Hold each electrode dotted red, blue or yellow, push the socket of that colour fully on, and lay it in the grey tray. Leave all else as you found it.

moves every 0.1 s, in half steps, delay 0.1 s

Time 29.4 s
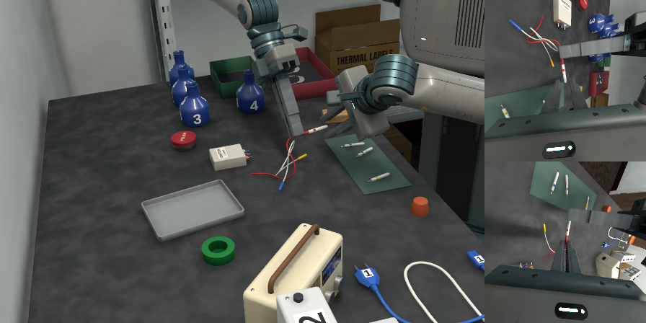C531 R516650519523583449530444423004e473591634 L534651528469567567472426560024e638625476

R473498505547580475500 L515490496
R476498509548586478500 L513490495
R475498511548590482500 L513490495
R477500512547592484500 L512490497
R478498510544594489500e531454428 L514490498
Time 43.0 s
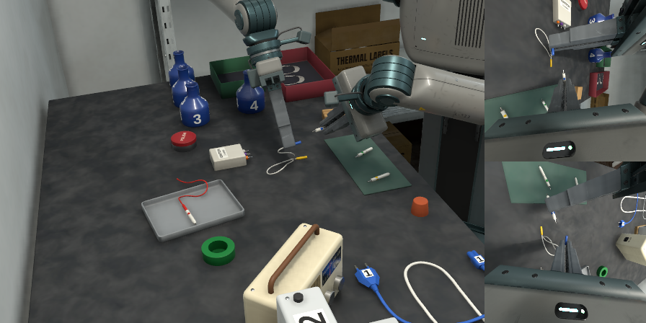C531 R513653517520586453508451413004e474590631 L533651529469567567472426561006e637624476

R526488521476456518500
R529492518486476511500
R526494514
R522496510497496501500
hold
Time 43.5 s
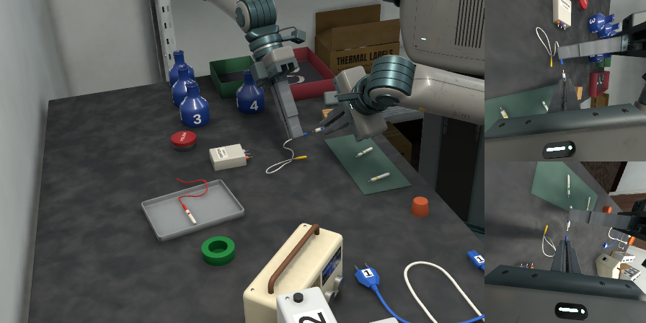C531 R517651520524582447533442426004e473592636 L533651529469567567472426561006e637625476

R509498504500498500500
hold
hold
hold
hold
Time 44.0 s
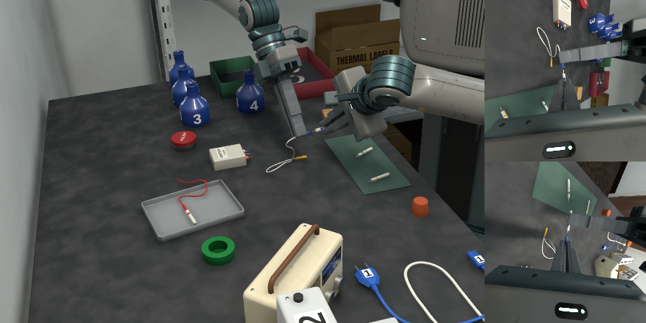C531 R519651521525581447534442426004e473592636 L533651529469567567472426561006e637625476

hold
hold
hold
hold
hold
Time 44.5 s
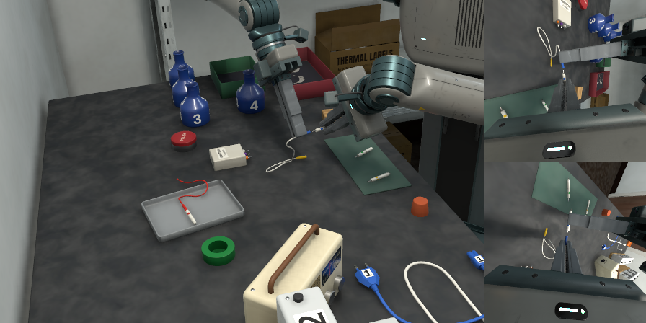C531 R519651521525581448534442426004e473592636 L533651529469567567472426561006e637625476

hold
hold
hold
hold
R503498499498502504500
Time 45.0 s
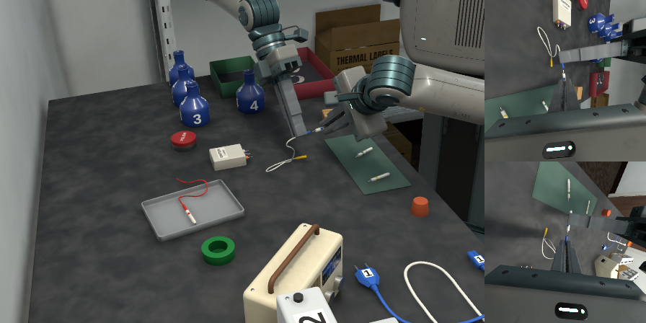C531 R519651521525581448534442426004e473592636 L533651529469567567472426561006e637625476

R504496500498502505500
R504496500496504509500
R504496500495504511500
R508496502496504509500
R512496503497502507500
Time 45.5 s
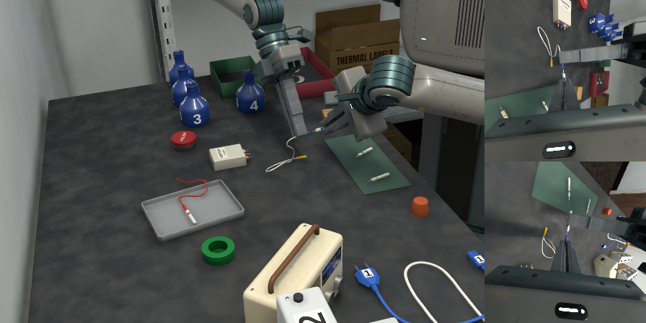C531 R519651521521581446535442427004e473591636 L533651529469567567472426561006e637625476

R515498507
R518498508
R522498510
R524498511
R526498510
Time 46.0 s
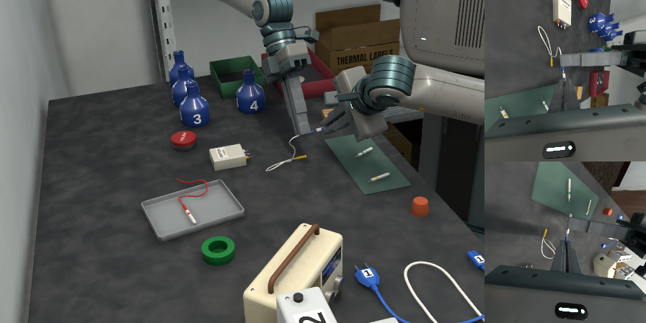C531 R521651522517581444536442427004e473590636 L533651529469567568472426561006e637625476

R524498509
R521498507
R517498506
hold
hold
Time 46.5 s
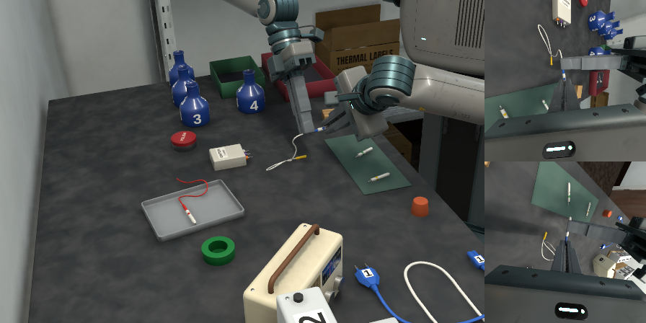C531 R523651523516581444536442427004e473590636 L534651529470567568472426561006e637625476

hold
hold
hold
R508498502
R503498499
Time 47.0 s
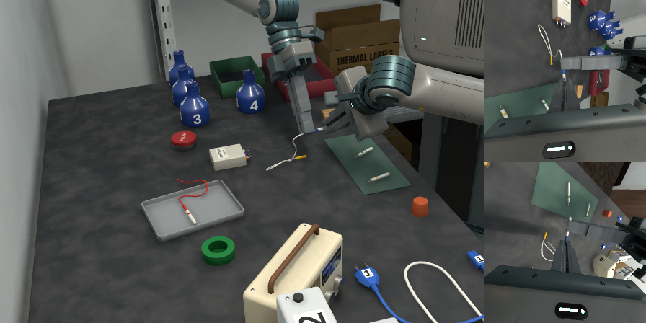C531 R523651523516581444536442427004e473590636 L534651529470567568472426561006e637625476

R499498497
R495498496
hold
hold
R500498500
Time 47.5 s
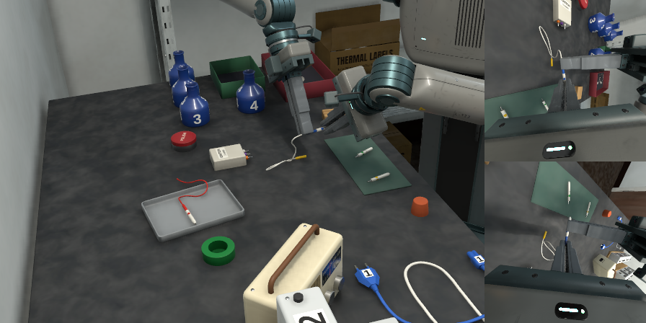C531 R522651522518581444536442427004e473590636 L533651529469567567472426561006e637625476

hold
hold
hold
hold
L504498502500500500518
hold
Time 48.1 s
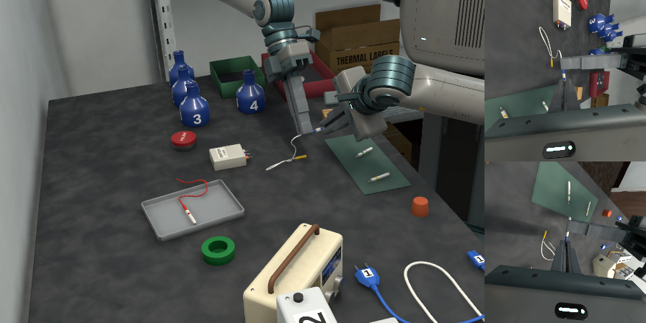C531 R522651522518581444536442427004e473590636 L533651529469567567472426561011e637625476

hold
hold
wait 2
R498496499 L505496498
R491494496 L510492498
R476492489503504499500e502494492 L519488493496500498500
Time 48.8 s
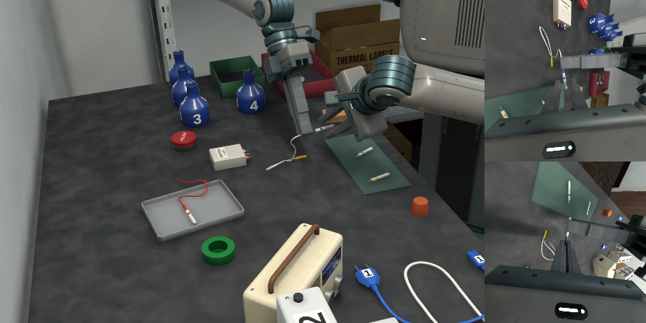C531 R521651522518581444536442427004e473590636 L533651529469567567472426561024e637625476

R459490479506510496500e502490486 L533486486493500497500
R441492471515524491500e506484468 L548490471480500491500
R429500463525542483500e510484445 L565500455462500483500
R422506458537558477500e515478423 L575512437444500474500
R421512455544572476500e522474404 L582520425427500467500
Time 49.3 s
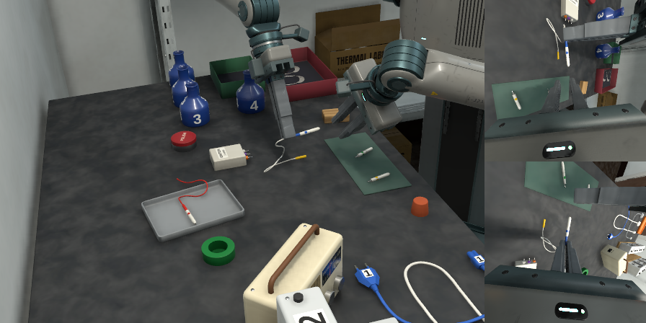C531 R511650517515585450522447418004e474588633 L541650524473577558467436569024e641619474

R420514455546580477500e529470392 L586524418420498463500
R421514455546586481500 L585522416420498463500
R419514456544588485500 L576518425429498468500
R420514455544590489500 L560512441444500474500
R419514456543592493500 L540506461463500481500
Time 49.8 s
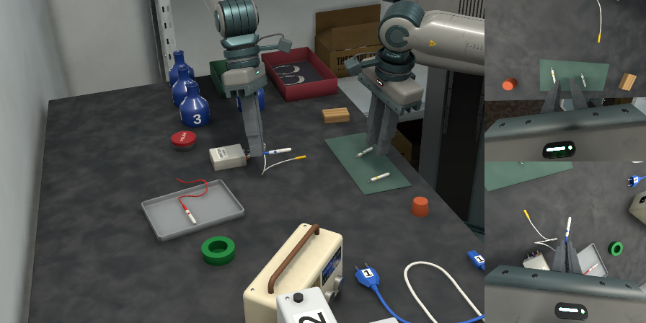C531 R495654508508596473465477409004e479583613 L557655509494599513457486589024e642599473

R420514455540592499500
R422514458538588504500
R430514461534582507500 L504500500496500498500
R440518468529572509500
R454530475522556510500
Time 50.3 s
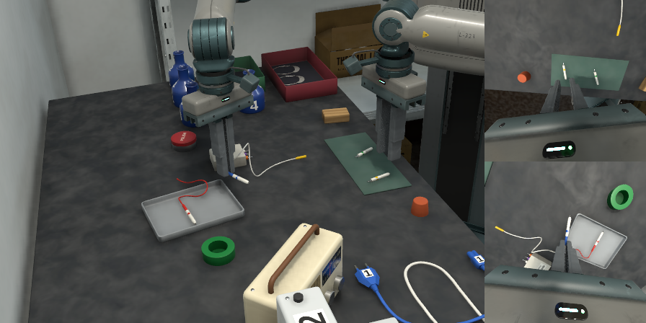C531 R479657499501600498418499442004e492583587 L560656505500600500457500590024e639594474

R468544483516540509500
R482550492
R490548498
R497534501501504503500 Le500498500
R501520503
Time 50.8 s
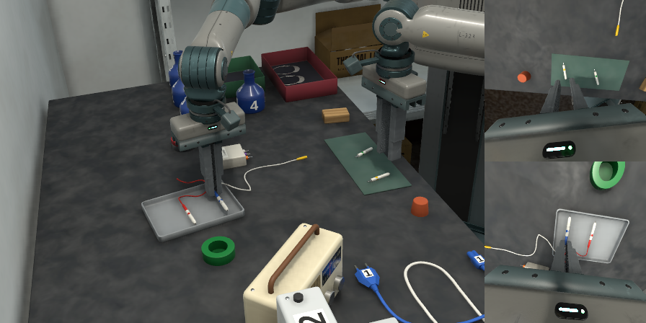C531 R473665496497600507408500462004e502591572 L560656505500600500457500590024e639594474

R503510503
hold
R501500503
hold
hold
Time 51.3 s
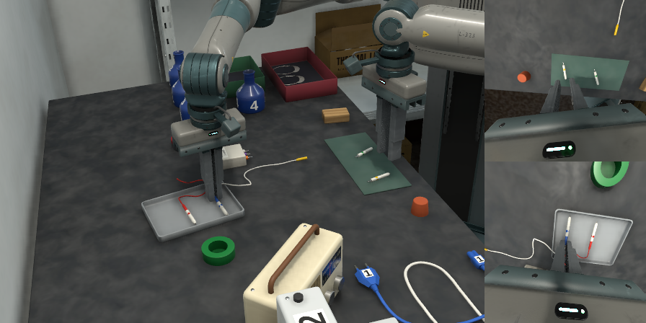C531 R473668496497600507407500462004e502592572 L560656505500600500457500590024e639593474

hold
hold
hold
R502498505
L502498501
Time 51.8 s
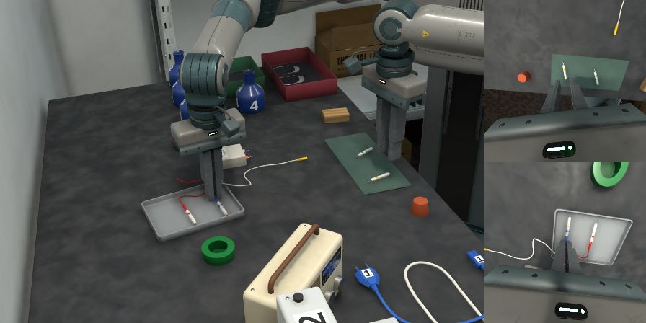C531 R473668496497600507407500462004e502593572 L560656505500600500457500590024e639593474

R502496505
hold
hold
hold
hold
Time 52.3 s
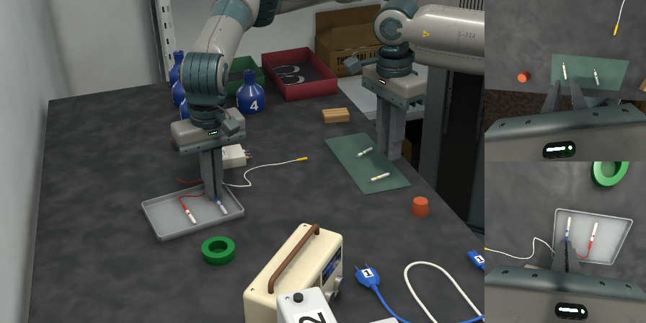C531 R473667496497600507407500462004e502592573 L561656505500600500457500590024e639593474

hold
hold
hold
hold
hold
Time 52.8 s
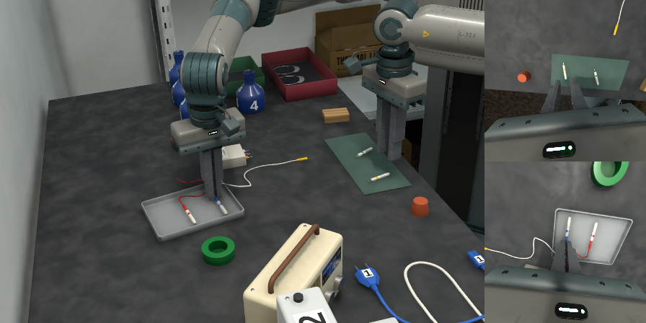C531 R473667496497600507407500462004e502592573 L561656505500600500457500590024e639593474

hold
hold
hold
hold
hold
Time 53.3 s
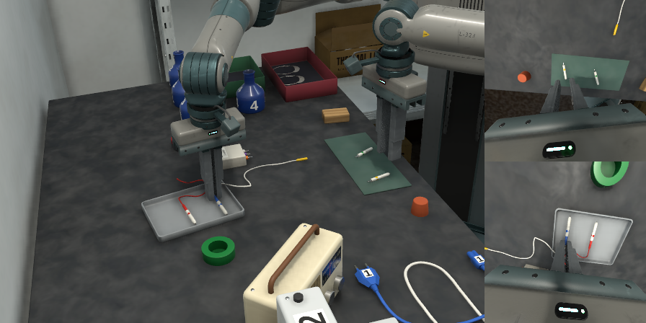C531 R473667496497600507407500462004e502592573 L561656505500600500457500590024e639593474

R503498503500500500512 L499504502
L497512501
R503496503 L494528499
R501490503 L491540496
R503472503500498500500 L489550495500498500500
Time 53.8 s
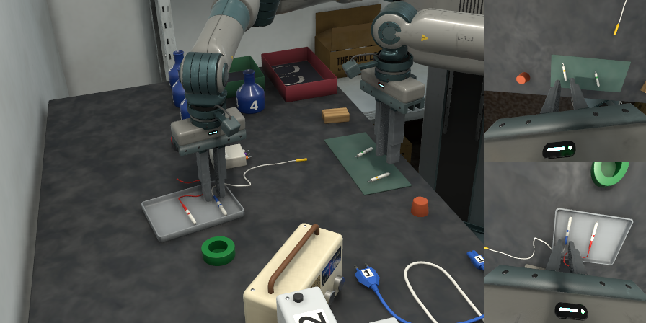C531 R473667496497600507407500462016e502592573 L560658505500600500457500590024e639594474

R506454505500494500506 L490550498
R523444517499480497500 L492542498
R542446533500462496500 L496534500
R567460550498440495500e454448571 L498522499
R587476564499420493500 L500514500
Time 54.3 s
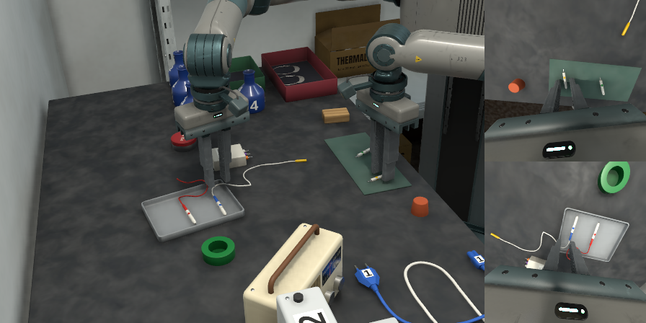C531 R478658499497600506415501447022e497585579 L558668504500600500456500590024e637601474

R600488574497408492500 L502506501
R607494579499402493500 L502502501500500500476
R608496580497400492500
R609496578499400493500 L502502501500500500500
R607496578497402492500
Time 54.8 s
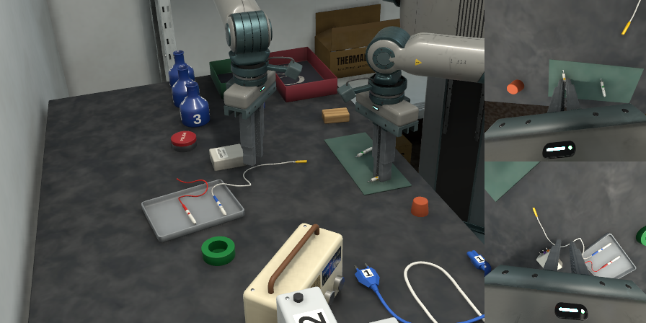C531 R496657513497600503459501409022e489579594 L558668504500600500456500590006e637601474

R601496572498408495500e478494547
R583498560498424495500
R563498544500442496500
R539498526
R520498514501482498500
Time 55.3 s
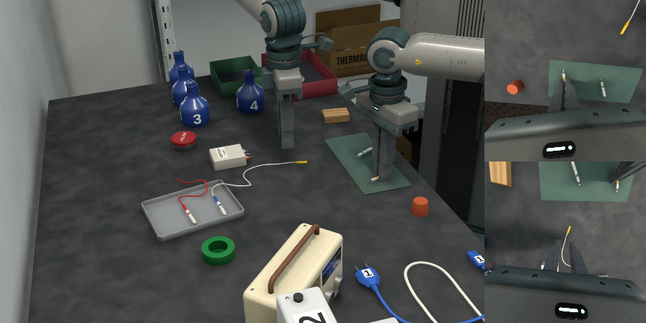C531 R513657525499600500512500401022e484577604 L558668504500600500456500590006e637602474

hold
hold
hold
hold
hold
hold
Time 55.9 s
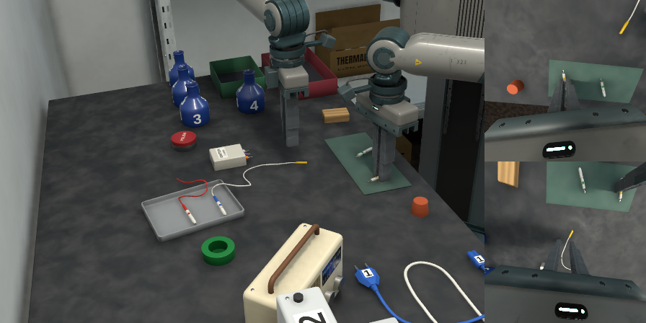C531 R514657526500600500517500401022e484577605 L558668504500600500456500590006e637602474

R501500498
hold
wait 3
R504504500500506500500 L504492502
R505510498500512500500 L501482503502500501500
R509524495500524500500 L495466506509500504500e505488498
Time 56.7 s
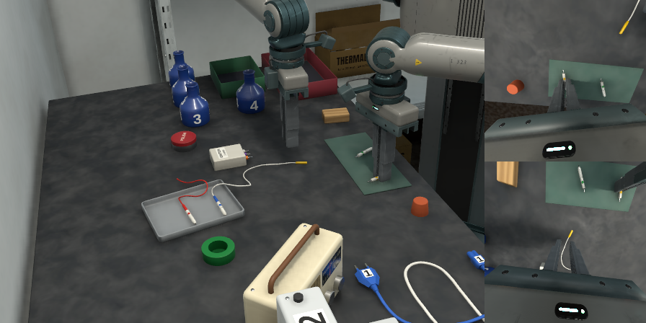C531 R514657526500600500516500401022e484578604 L558668504500600500456500590006e637602474

R510534493500532500500 L486454511518500508500e511492496
R510542492500538500500 L471452520536502517500e521512492
R510546492498538499500 L457454531553502524500
R507542494498532499500 L446456537566502533500
R506536496500522500500 L438454540576502537500
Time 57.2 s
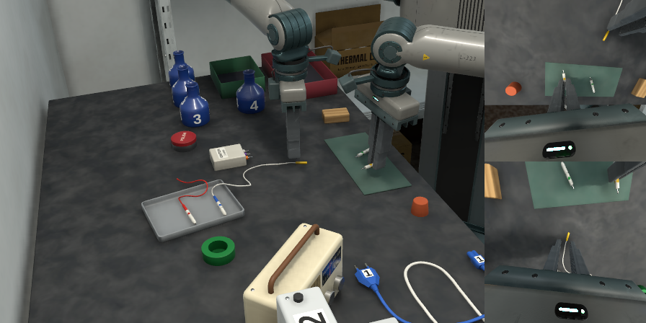C531 R515664524500600500496500400022e484580602 L554661506493599516457483589006e640602473

R504526500 L438456540576500537500
R504518500499504502500 L441458537572500535500
R502508501 L454466529559500529500e506578507
R502502501499500502478 L469474521543500522500e501558507
R502502501500500500500 L482484511525500513500
